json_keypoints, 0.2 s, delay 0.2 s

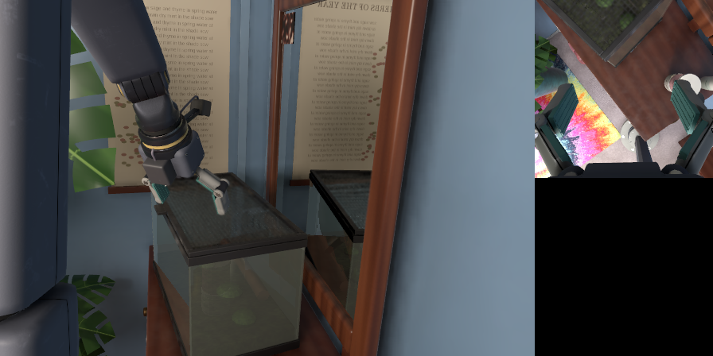R 515 202 1111, 49 9 -87, 18 -98 0, 96. Camera 49 -194 1342, 83 47 -29, 50 -86 4
{"arm": {"points": [456.2, 191.3, 1215.1, 505.0, 258.7, 1111.1, 525.3, 144.7, 1111.2]}}

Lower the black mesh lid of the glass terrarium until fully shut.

{"done": true}
